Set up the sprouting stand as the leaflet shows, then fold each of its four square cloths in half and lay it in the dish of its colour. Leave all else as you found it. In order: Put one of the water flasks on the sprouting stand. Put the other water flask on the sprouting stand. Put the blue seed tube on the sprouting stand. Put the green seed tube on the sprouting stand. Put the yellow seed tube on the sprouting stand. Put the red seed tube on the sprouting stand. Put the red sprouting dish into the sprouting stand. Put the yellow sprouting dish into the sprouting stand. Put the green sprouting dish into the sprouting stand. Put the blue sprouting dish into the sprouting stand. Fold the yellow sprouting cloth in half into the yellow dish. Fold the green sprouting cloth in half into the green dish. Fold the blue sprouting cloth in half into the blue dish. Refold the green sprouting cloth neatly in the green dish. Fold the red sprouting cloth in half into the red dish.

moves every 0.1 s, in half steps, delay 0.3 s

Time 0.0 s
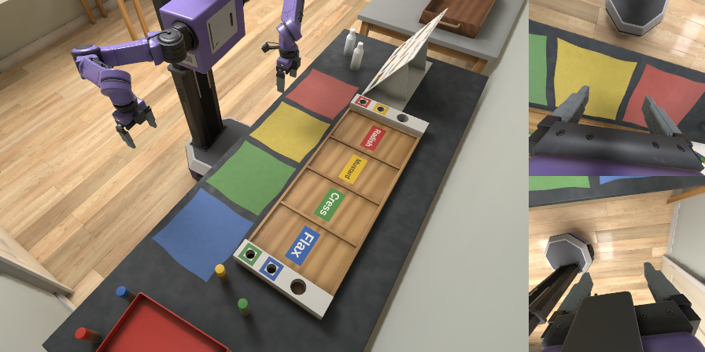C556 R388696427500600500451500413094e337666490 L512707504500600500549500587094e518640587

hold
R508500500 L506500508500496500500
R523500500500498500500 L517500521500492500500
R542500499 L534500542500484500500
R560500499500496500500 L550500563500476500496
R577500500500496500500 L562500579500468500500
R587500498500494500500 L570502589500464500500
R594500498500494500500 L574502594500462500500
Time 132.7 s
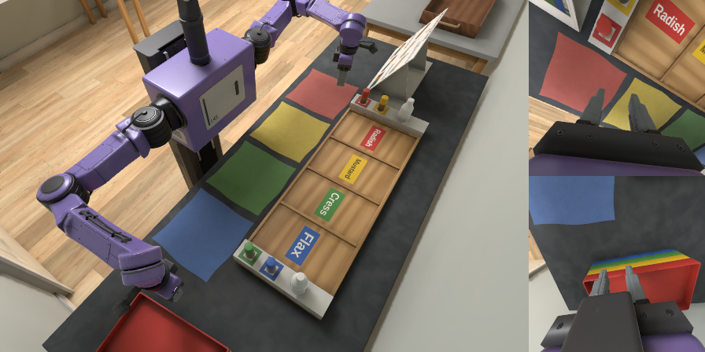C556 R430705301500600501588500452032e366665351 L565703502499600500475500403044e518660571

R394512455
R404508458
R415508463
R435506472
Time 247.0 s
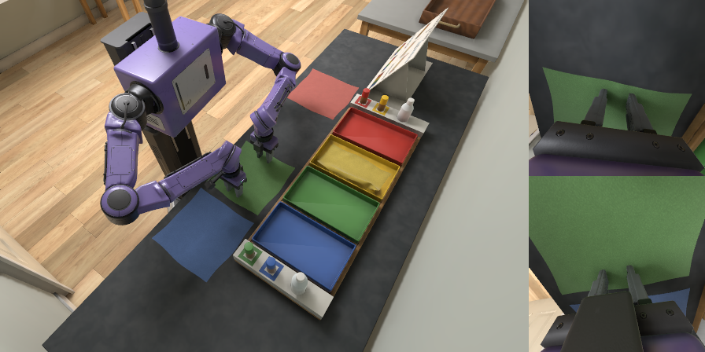C556 R462747402500600500581500442035e396681352 L490747441500600500581500442036e513700521

R501506498500500500494 L500504500500500500494
hold
R501504498500500500495 L502506499500500500494
hold
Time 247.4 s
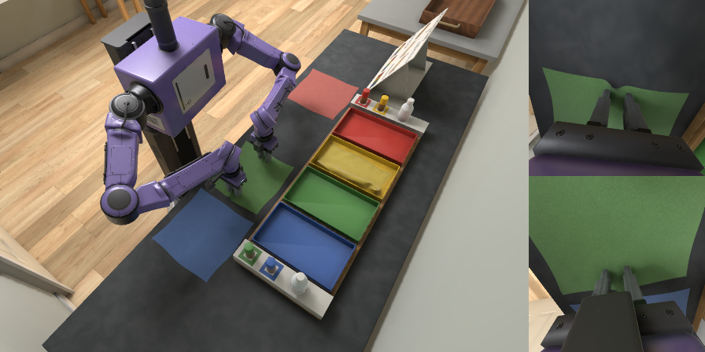C556 R462747402500600500581500442026e396681352 L490747441500600500581500442026e513700521

R501506498500500500492 L502506499500500500492
R501506498500500500492 L502506499500500500492
R501504498500500500495
R501504498500500500495
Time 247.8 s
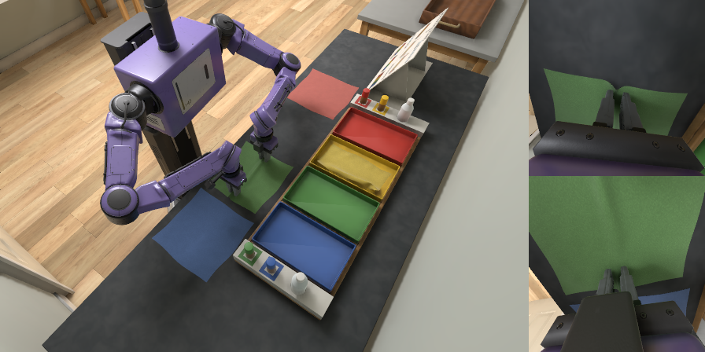C556 R462747403500600500581500442016e396681352 L490747441500600500581500442016e513700521

hold
R499506498 L502504501
L502504501500500500495
hold
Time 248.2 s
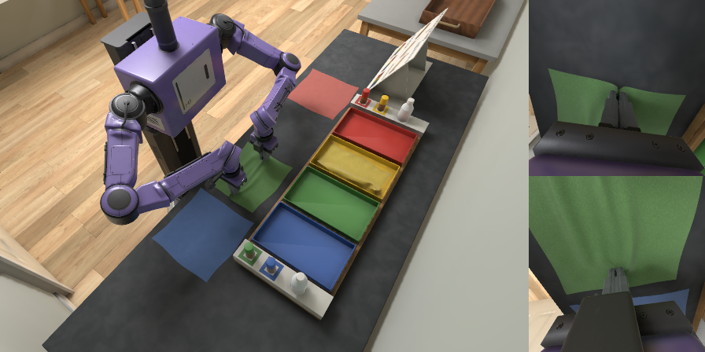C556 R462747403501600500581500442002e396681352 L490747441500600500581500441006e513700521

L502506499
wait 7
L502504499
hold
hold
L502506501
hold
hold
hold
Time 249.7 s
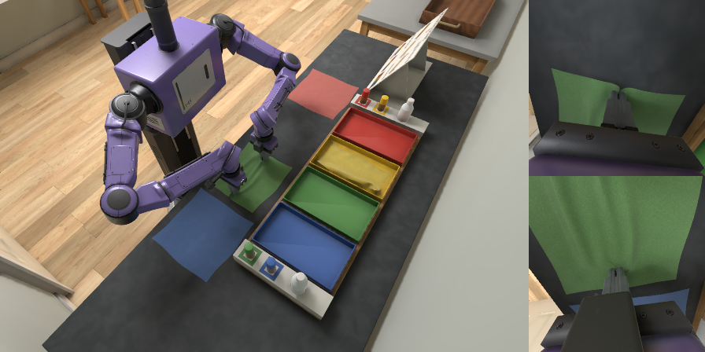C556 R462747403501600500581499442002e396681352 L490747441500600500581500441002e513700521

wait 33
R499500498 L502500499
R499496498 L502496499
R499488498 L502488499
R499480498 L500480500
R500474500 L499474502
R500472500 L499472502
R500472500 L501472502
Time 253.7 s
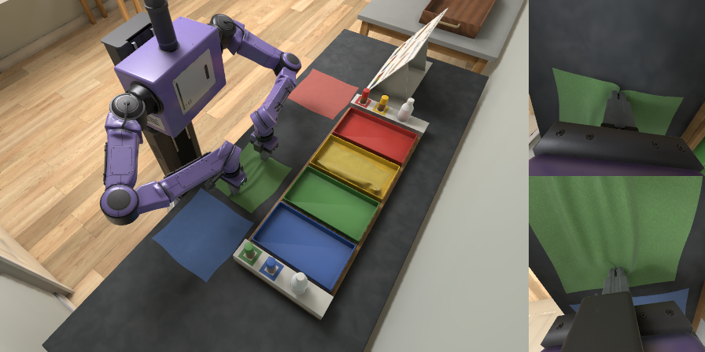C556 R462747402500600500581500442002e396680352 L490747441500600500581500441002e513700521

R501470498 L502470501
R498470499 L500470500
R498470499 L500470500
R500472500 L499472502
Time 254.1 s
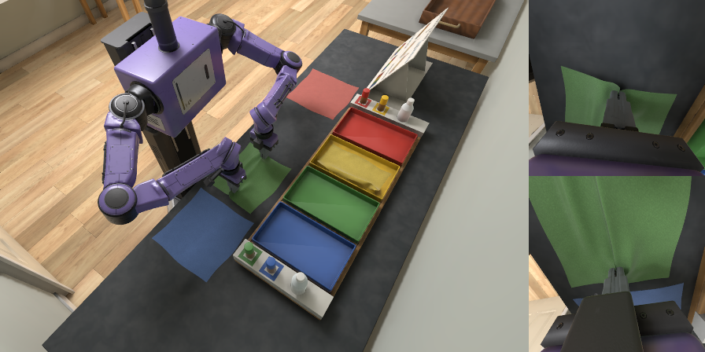C556 R462742402501600500581500442002e396678352 L490742441500600500581500442002e514698520

R500476500 L500476500
R501482498 L500482500
R500488500 L502486501
hold
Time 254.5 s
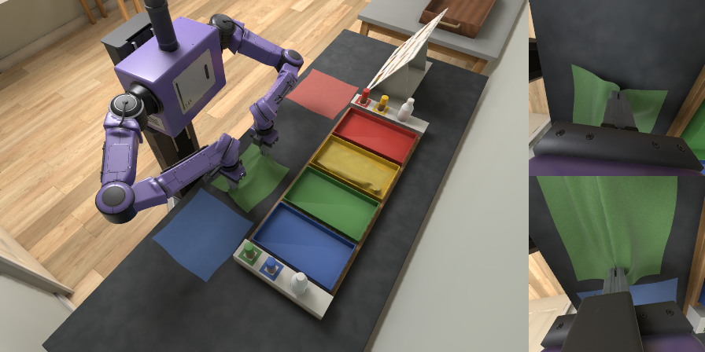C556 R462737402501600500581500442002e396676351 L490737441500600500581500441002e515695520

R500496500
hold
hold
hold
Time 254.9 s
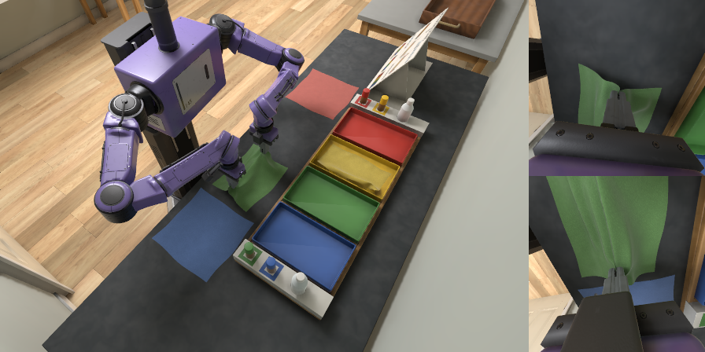C556 R462735402500600500581500442002e396674351 L490735441500600500581500441002e516694519

hold
R498492499e501504502 L499492502
R498482499499500502500 L499482502500498500500
R498466499 L500466500
R501456498 L500456500
R501446498 L500444500
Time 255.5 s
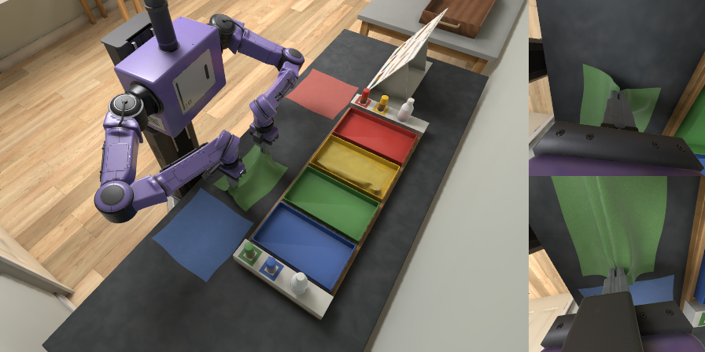C556 R462734402500600500581500442002e396674351 L490734441500600500581500441002e516694519

R500442500 L500440500
R500438500 L499436502
R498436499e501474498 L499436502
R498436499500504500500e501476498 L502436499500504500500
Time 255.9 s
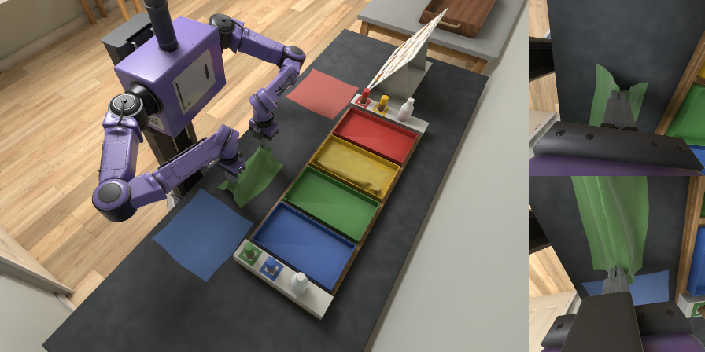C556 R462727402500600500581500442002e396672351 L490727441500600500582500442002e517690519

R496438501500508500500 L506438493500508500500
R493442502498516499500 L514442487501516498500
R491444504497522497500 L520444480499522498500
R488448505497530497500 L526448474497530495500
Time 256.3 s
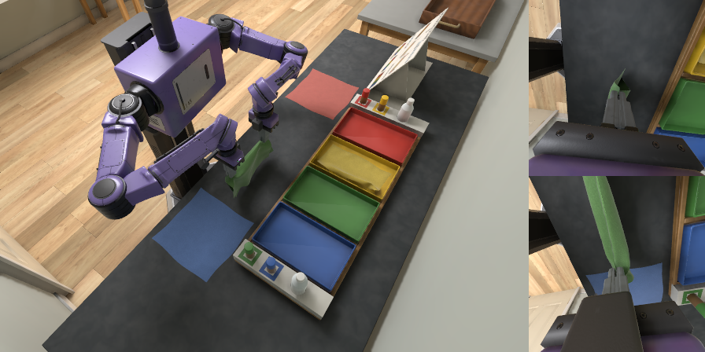C556 R462717402500600500581500441002e396668351 L490717441500600499581500441002e519684517

R486454507495534497500 L527454468495534495500
R486462507495538497500 L530462465495538495500
R487470509495538497500 L529468462495538495500
R489476511495538497500 L529476460495540497500
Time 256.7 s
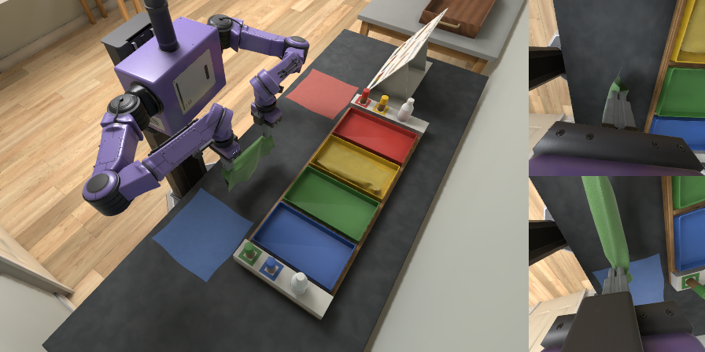C556 R461708403502600499573498431002e395662351 L493708437501600499573498432002e519677514

R491480512495538497500e507478504 L527480460495540497500
R490486514494540498500e512482503 L526486457493540496500
R493488513494540498500 L524488457493540496500
R494492515494540498500 L522492456493538496500
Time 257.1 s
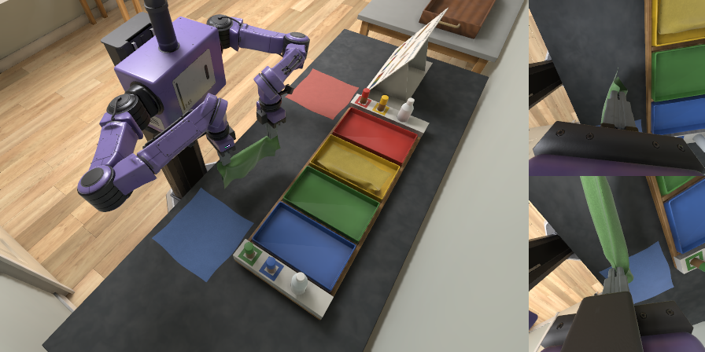C556 R459703404504600495556494418002e395657351 L498703431503600496557495418002e519671511

R496492515494538498500 L522492456493538496500
R498494516494538498500 L520494456493538496500
R500494516494538498500 L519496453492540498500
R502496517494540498500 L517498453492540498500
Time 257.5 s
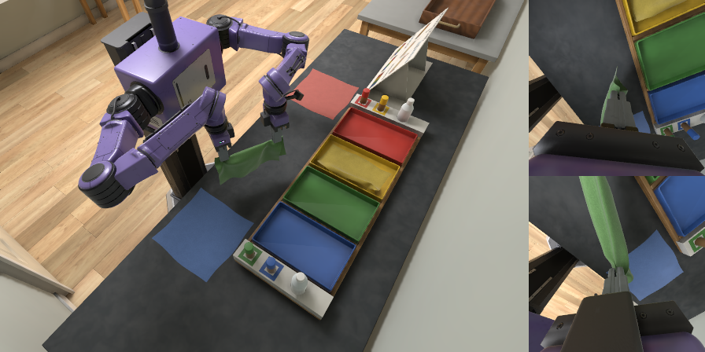C556 R458701407503600491536491407002e397654352 L501701424503600492537491408002e519669508

R504498518494540498500e530474512 L514500454492540498500
R504498518494540500500e534476513 L512500454492540498500
R506500518494538500500 L510500453492540498500
R508498517494538500500 L508498453492538500500
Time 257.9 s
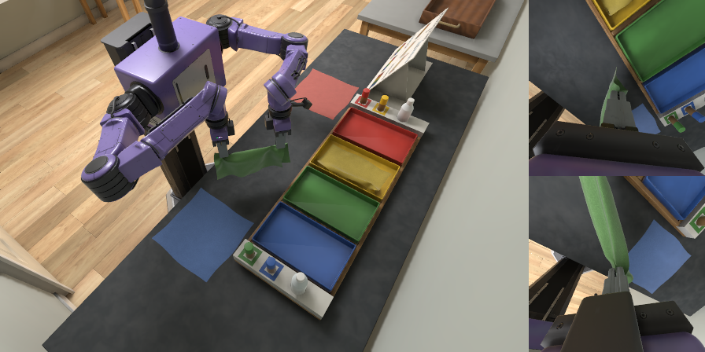C556 R458700409502599487515487402002e401649353 L504700417502599487516487402002e517667504

R510500517494538500500 L508498453492538500500
R512498518494540500500 L504498453492538500500
R514500518493540502500 L504500455494540500500
R516498517493540502500e537470524 L502500455494540500500
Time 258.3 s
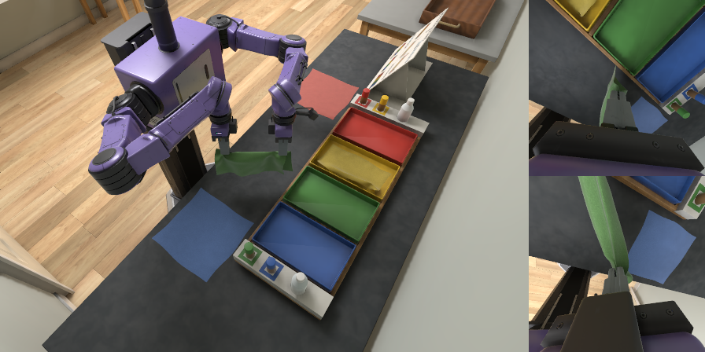C556 R459700412499599483494483402002e406645356 L506700409499599484494484402002e515667500

R516500517493538502500e538474527 L500500454493540502500
R519498515493538502500e535476526 L498498454491538502500
R519500515493538502500e534474528 L497498456491538502500
R519498513495536503500 L496498462493534502500
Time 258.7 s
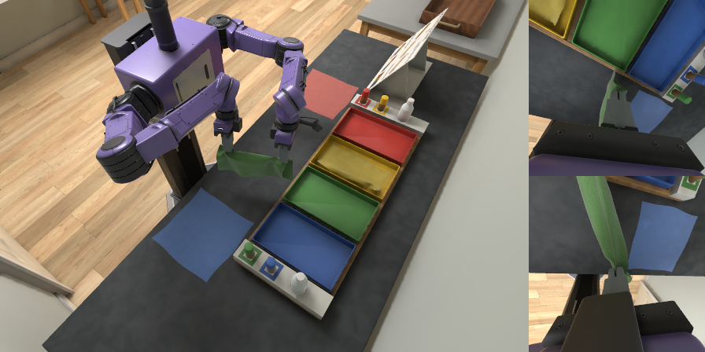C556 R461700415494598480472479406002e412639360 L506700402494598481473480406002e513666494

R517500513496530501500 L495498465493530502500
R514500508498524501500 L495500474496524501500
R511500507498518501500 L497500481496518501500
hold
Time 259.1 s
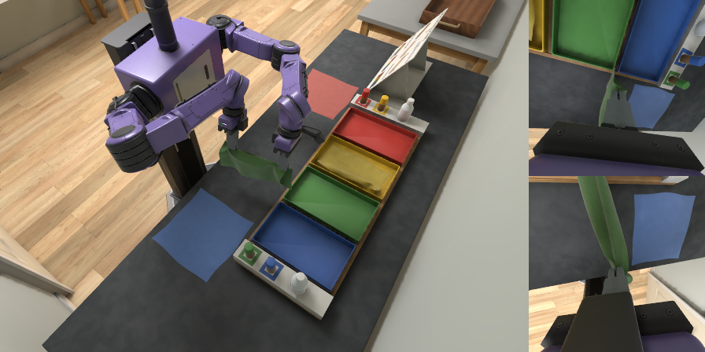C556 R464700417488597479454476415002e418635364 L506700395488597479454476414002e509665489

L499500496
hold
hold
hold
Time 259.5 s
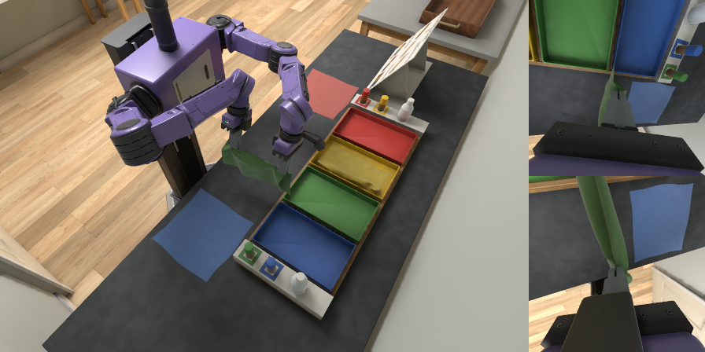C556 R466700418485597479446474420002e420633367 L505700392485597479446474420002e507664485

hold
hold
B505500500
B516500500
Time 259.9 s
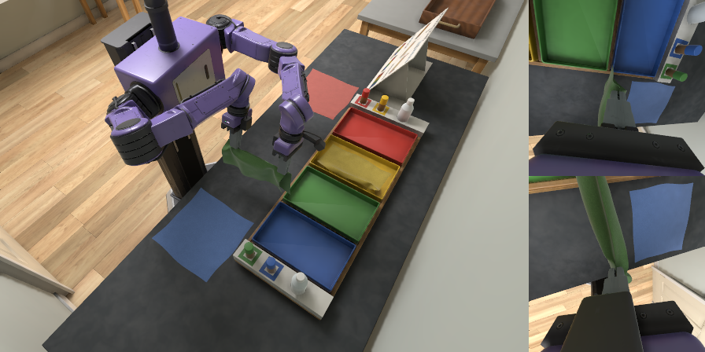C556 R466700418485597479446474420002e421633367 L505700392485597479446474420002e507664485

B531500500
B545500500
B556500500
B563500500
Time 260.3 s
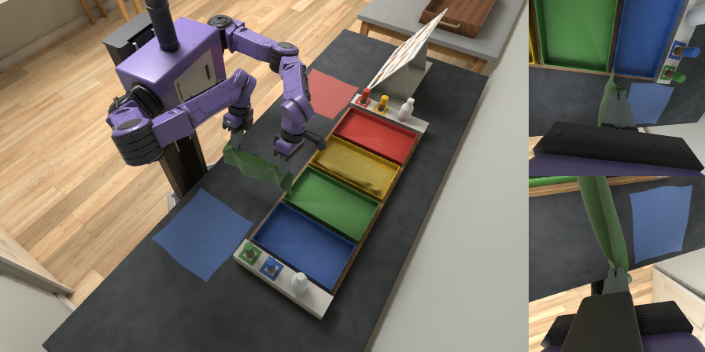C556 R468699417486597478446474420002e423633366 L507699390486597478446474420002e509664484

L502500499 B566500500
B566500500
B563500500
B556500500
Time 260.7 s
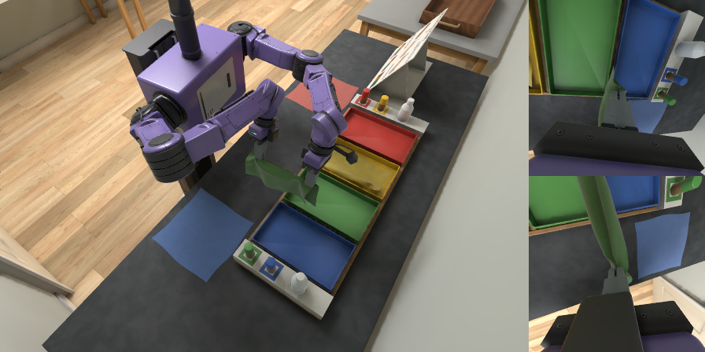C556 R489700405485597479446474420002e441633355 L528700379485597479446474420002e527664474

B546500501
B533500501
B518500500
R493496504
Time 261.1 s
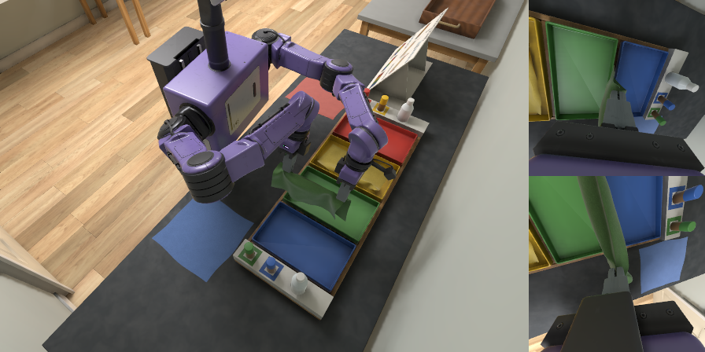C556 R511700393485597479446474420002e463633343 L550700366485597479446474420002e549664461

hold
hold
hold
hold
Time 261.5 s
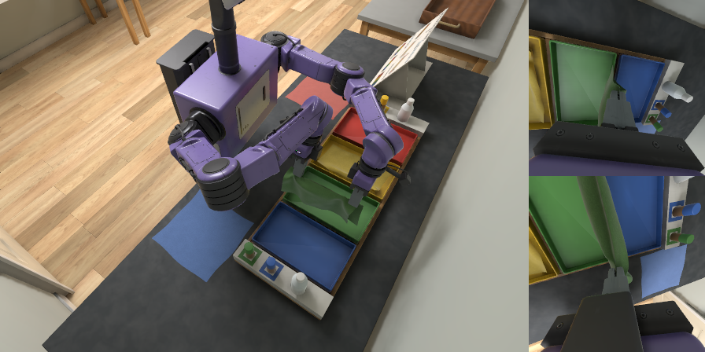C556 R517700390485597479446474420002e471633338 L555700363485597479446474420002e557664457

hold
hold
hold
hold
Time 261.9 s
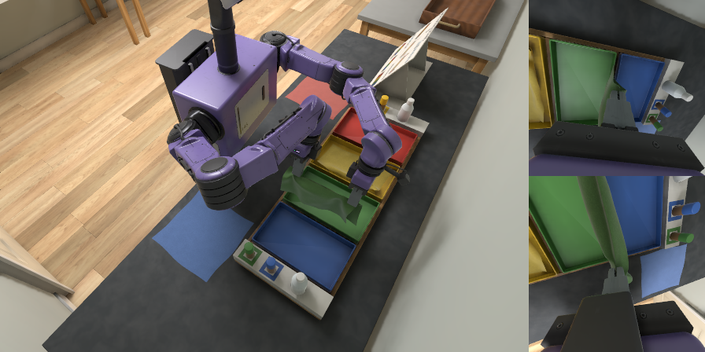C556 R516700390485597479446474420002e471633339 L555700363485597479446474420002e557664457

hold
hold
hold
hold
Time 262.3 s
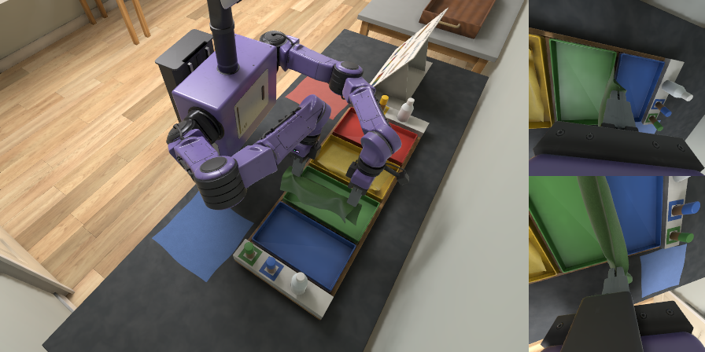C556 R516700390485597479446474420002e471633339 L555700363485597479446474420002e557664457

R500500500505500495500 L499500502507500496500
R502500499513500491500 L499500502513502491500
R502500499520500487500 L498500501520502487500
R501500496523500485500 L496498501521502483500
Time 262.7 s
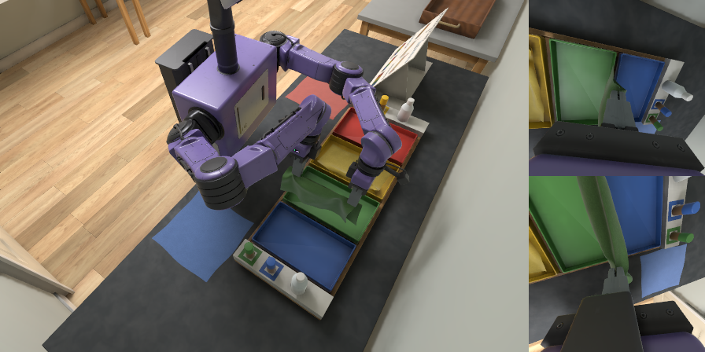C556 R516700390485597479446474420002e471633339 L555700364485597479446474420002e556664457

R501500496523500483500 L494498500523500483500
R502500499521500485500 L496498501521500485500
R502500499518500488500 L497498503518500486500
R502500499515500490500e471532478 L499498502515500490500
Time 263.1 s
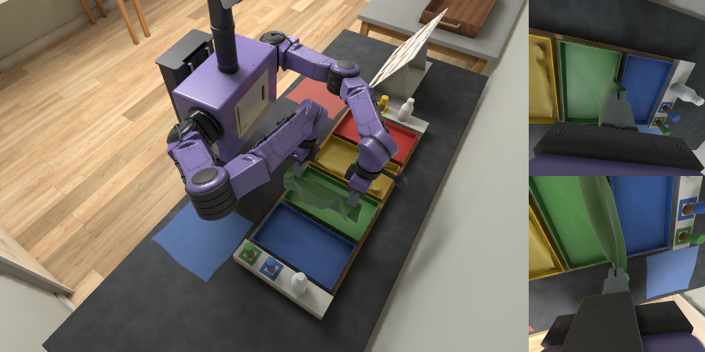C556 R516700390492599489444486418002e466636334 L555700364492599489444486418002e553660453

hold
L499500502
hold
R501500502 L499500502
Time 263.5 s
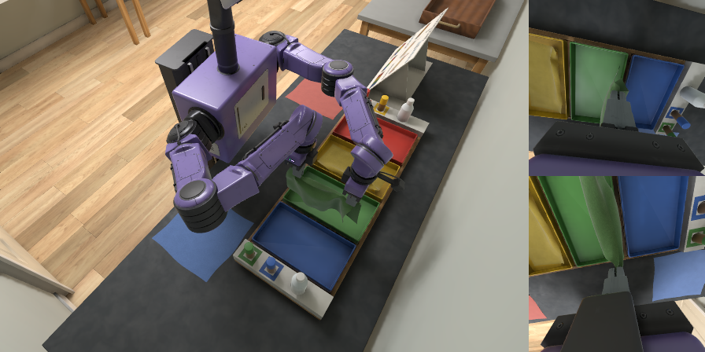C556 R517700389499600499444498417002e460641330 L554699364499600499444498417002e547656448

hold
hold
hold
hold
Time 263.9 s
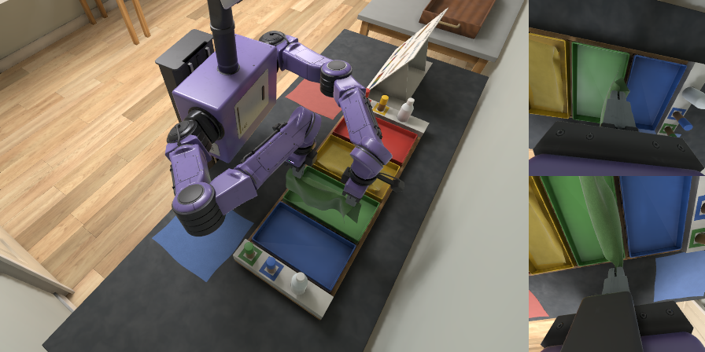C556 R517700389500600500444500417002e459643329 L554699364500600500444500417002e546656447

hold
hold
hold
hold
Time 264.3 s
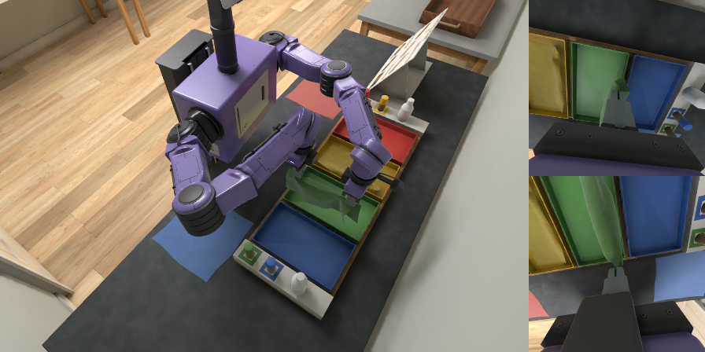C556 R517700389500600500444500417002e459643329 L554700364500600500444500417002e546656447

hold
hold
R503502503 L503502503
R507504504 L507506504
R511508507 L511510507
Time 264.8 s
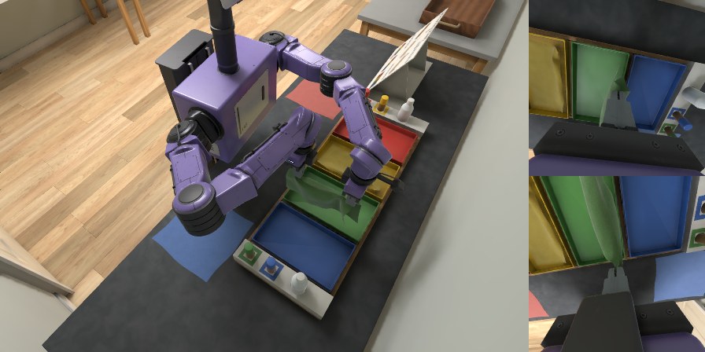C556 R517700389500600500444500417002e459643329 L554699364500600500444500417002e546656447

R514510510 L514514510
R517514513 L517516513
R519516515 L519516513
R519516515 L519516513
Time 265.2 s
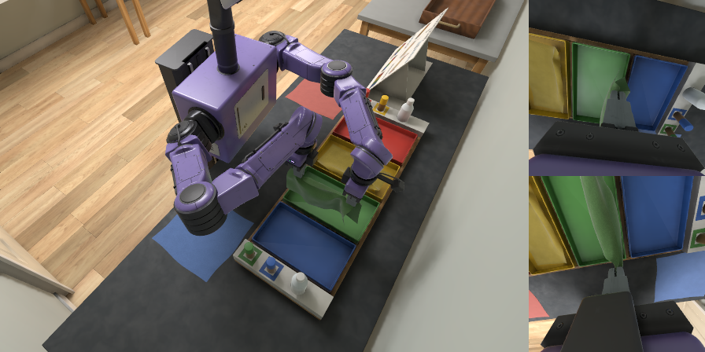C556 R518700390500600500444500417002e460643329 L555700365500600500444500417002e546656447

R521516514 L519516513
R519518513 L519518513502500499500
R519518513 L519518513
R515522512 L515522512
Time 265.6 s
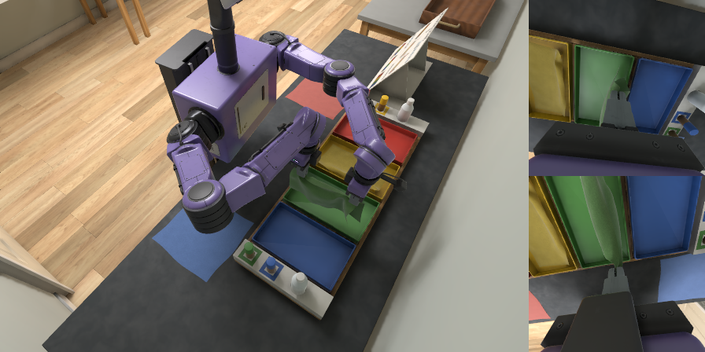C556 R521703392500600500444500417002e464643331 L558703366500600500444500417002e549658450

R512524509 L514524510
R507526506e513520499 L509528506
R504528501 L503528503
R501528498 L499528498
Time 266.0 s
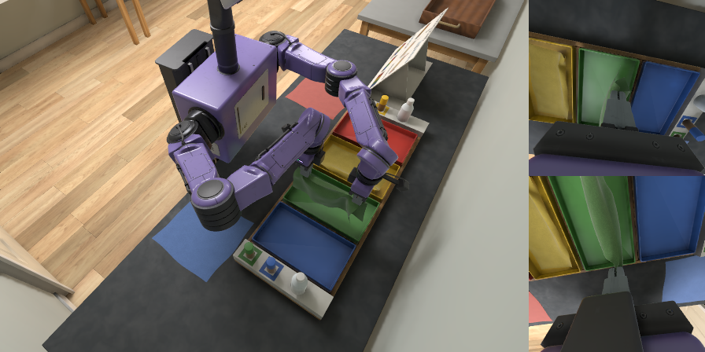C556 R524706394500600500444500417002e468644332 L561706368500600501444501417002e551659451

R496526493 L496526493
R491522487 L491522487
R488516482 L488514482
R485510479 L483510479
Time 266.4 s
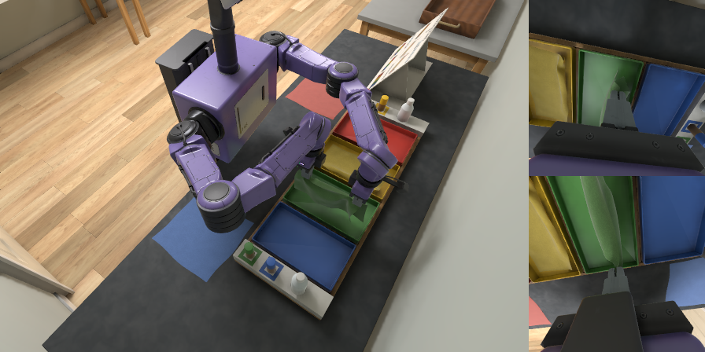C556 R525710395500600500444500417002e470646332 L562710369500600501444501417002e552662452

R483506477 L483506477
R485504479 L483506477
R486504482 L487504480
R490504485 L490504485498502499500
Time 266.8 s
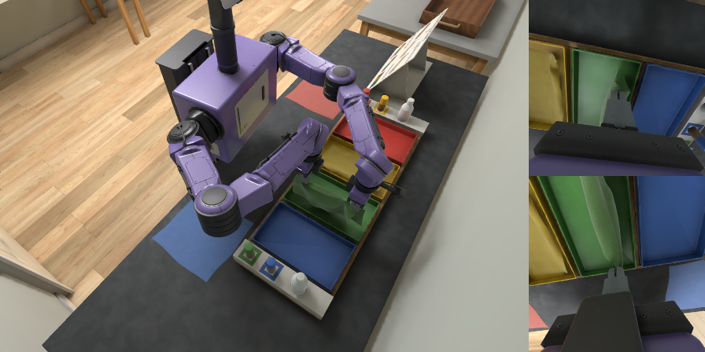C556 R523713392500600500444500417002e467648330 L560713367500600501444501417002e550663449

R493502488 L492502490
hold
L499500498500500500500
hold
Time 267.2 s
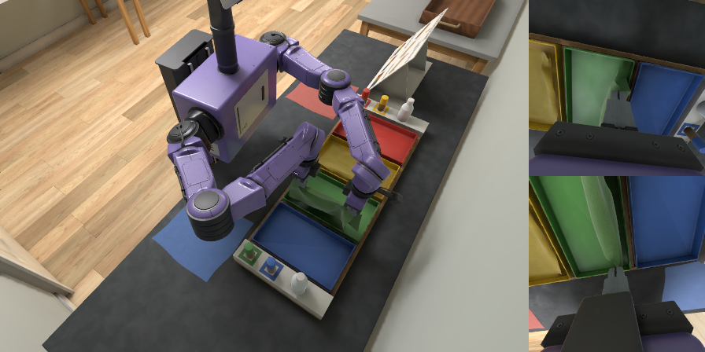C556 R521714389500600500444500417002e463649329 L558714363500600501444501417002e546663446

hold
hold
hold
hold
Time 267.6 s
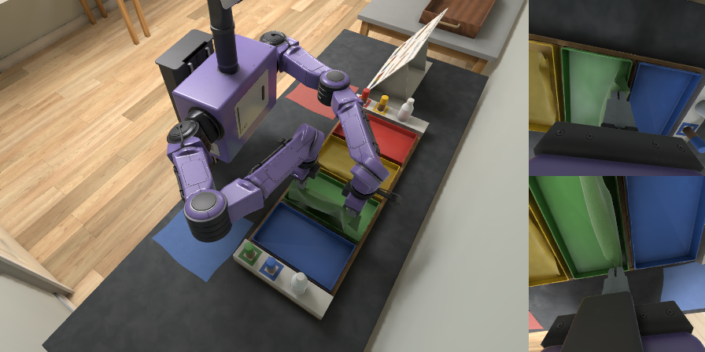C556 R520714388500600500444500417002e462649328 L557714363500600500443500418002e545664445

R501504504498502501500 L501502504497500503500
R502508507497502503500 L504506507495500505500
R505514512492502506500e532504511 L509512513492500506500
R510518515492500506500e541504517 L512516516490500508500
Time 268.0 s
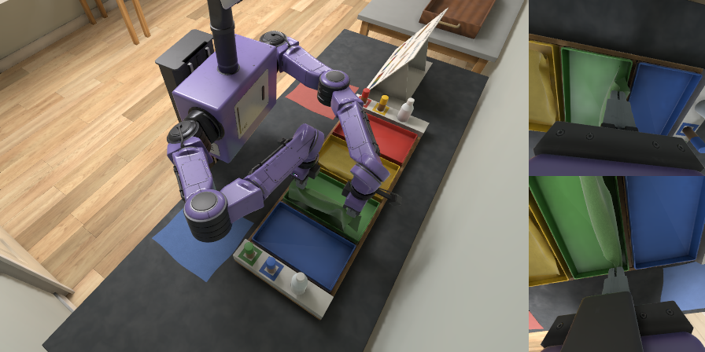C556 R520714388500600500444500417002e462649328 L557714363500600500443501418002e545664445

R511520520490500506500 L514518518490500508500
R513520520492500506500 L513520520492500508500
R513522522492500506500 L513522520492500506500
R513522522493500504500 L513522522493500504500
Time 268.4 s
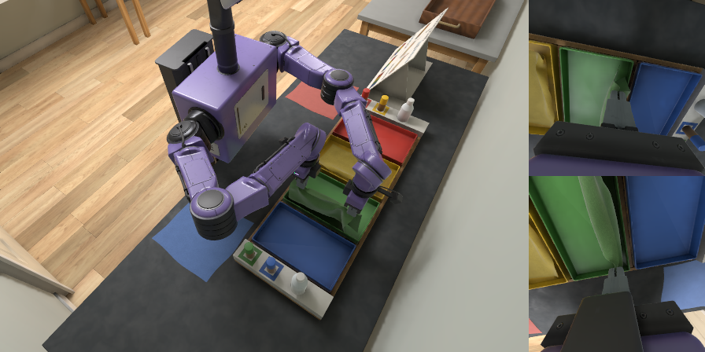C556 R521716389497600497443496418002e467649330 L558716364498600497444496418002e549665449

R513524522493500504500 L515522521493500504500
R515522523493500504500 L515522523493500504500
R515522523493500504500 L515524523492500506500
R515522523493500504500 L515524523492500506500
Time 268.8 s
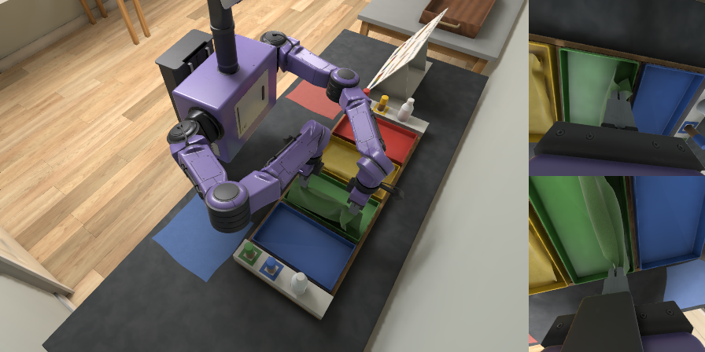C556 R523719393494600492444490418002e474648334 L561719367494599492444490418002e555669455

R513522522493500504500 L515524521
R515522523495500505500e536510526 L515522521495500505500
R513522522495500503500e535514526 L515522521495500505500
R515522523495500503500 L517522523
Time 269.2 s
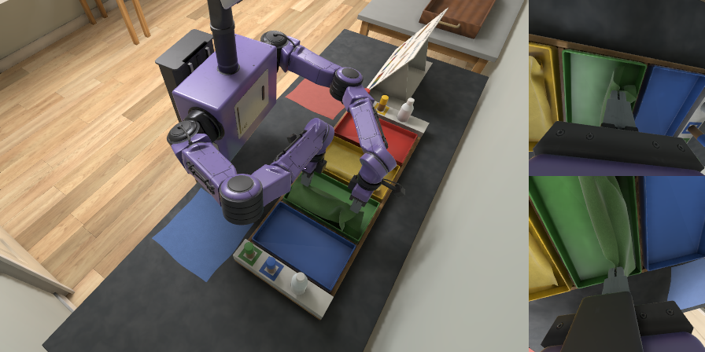C556 R526723396491599488444485419002e481648338 L563723371491599487444485418002e559673461

R515524523495500503500 L515522523495500503500
R515524523495500503500 L515524523495500503500
R515524523495500503500 L515522521493500502500
R515522523495500503500 L515522521495500503500
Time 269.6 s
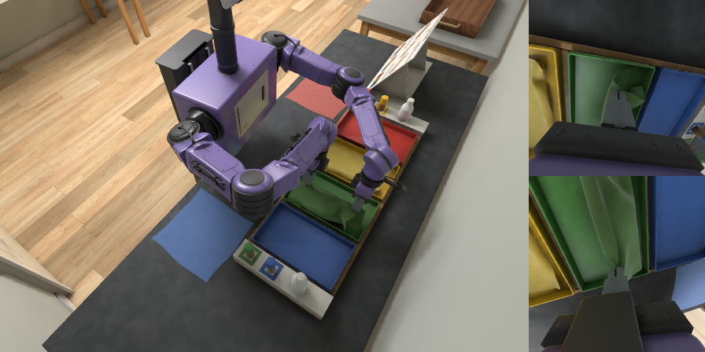C556 R528727400489598485444481419002e487650343 L566727374489598484445481419002e562676466

R515522523495500503500 L515522523495500503500
R514522524 L515522523495500503500
R512522524498500501500e526518528 L515524523495500503500
R513522522498500501500e522518525 L515524521
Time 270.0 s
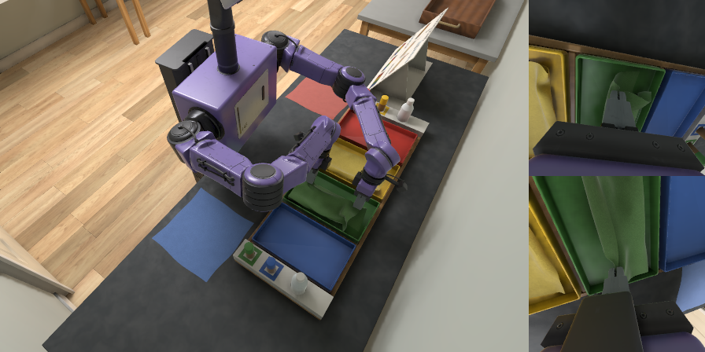C556 R530731403487597482445478420002e492651348 L568730378487597482445478419002e564680471

R513524522e522522525 L517524521
R513524522e521520524 L515524521499500502500
R513522520 L515522521
R511520520 L512520518
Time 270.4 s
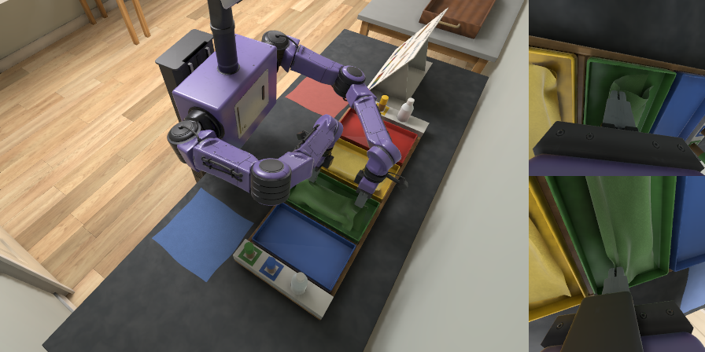C556 R533734407486597480445475420002e496653352 L571734381486597479446475420002e565683475

R509516515500500500500 L509516513
R506510510 L508512510
R503506505 L505506505
hold
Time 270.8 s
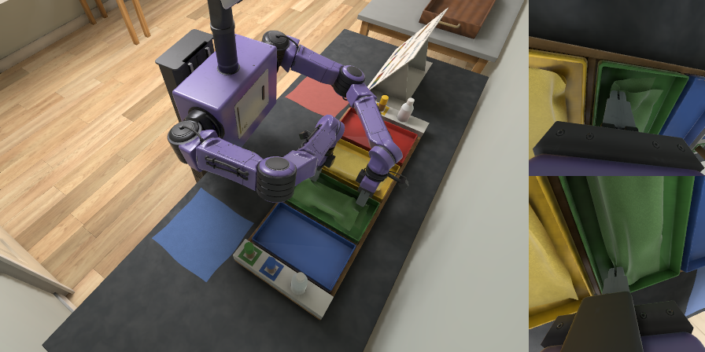C556 R535738410485597479445475420002e499656356 L573738384485597479446474420002e566685478

hold
hold
R500500500500500500513 L500500500500500500513
hold
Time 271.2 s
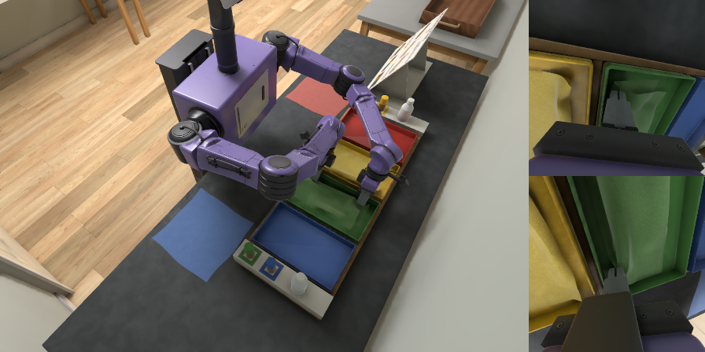C556 R536740412485597479445475420002e501657358 L574739386485597479446474420002e566685480

hold
hold
hold
hold
